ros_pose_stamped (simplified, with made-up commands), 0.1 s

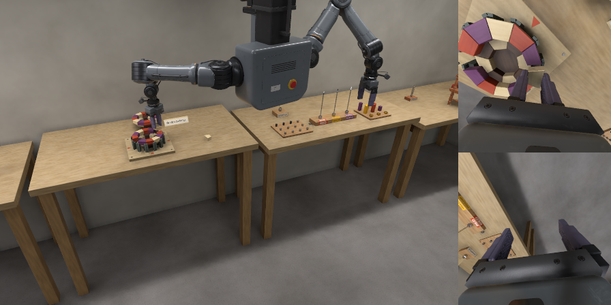R -111 -576 1108, 0 0 -100, -94 34 0, 94. L 497 413 972, 0 0 -100, 33 -94 0, 29. Base. Camera -1149 907 1782, 74 -44 -51, -52 -86 -2
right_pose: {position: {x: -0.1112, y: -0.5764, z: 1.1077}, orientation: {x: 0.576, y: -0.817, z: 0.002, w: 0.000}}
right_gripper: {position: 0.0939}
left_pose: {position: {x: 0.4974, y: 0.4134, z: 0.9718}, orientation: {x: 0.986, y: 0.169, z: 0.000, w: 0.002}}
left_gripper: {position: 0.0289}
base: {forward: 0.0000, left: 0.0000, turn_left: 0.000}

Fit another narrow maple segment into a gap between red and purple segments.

left_pose: {position: {x: 0.4974, y: 0.4134, z: 0.9688}, orientation: {x: 0.986, y: 0.169, z: 0.000, w: 0.002}}
left_gripper: {position: 0.0190}
